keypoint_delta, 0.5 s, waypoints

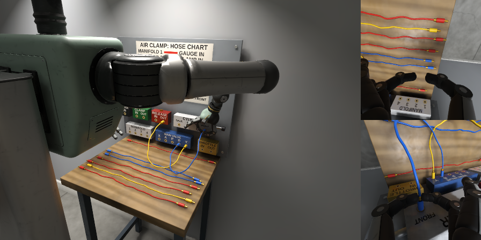R 126 438 926, -28 94 22, -86 -34 38, 3, tips 0 -13 128, 23 88 140, 0 7 130, -23 91 138. L -380 455 911, 9 100 3, -91 7 40, 16, tips 0 17 129, 23 -102 129, 0 -16 130, -23 -101 131. Base. Camera 604, 1 37 93, 100 -3 0

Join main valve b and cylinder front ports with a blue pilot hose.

R500500501514505494485494506t500493501i500515489m500510501r500512490 L500501502505499497496500501t500500500i500500500m500499500r500497497 B500500500
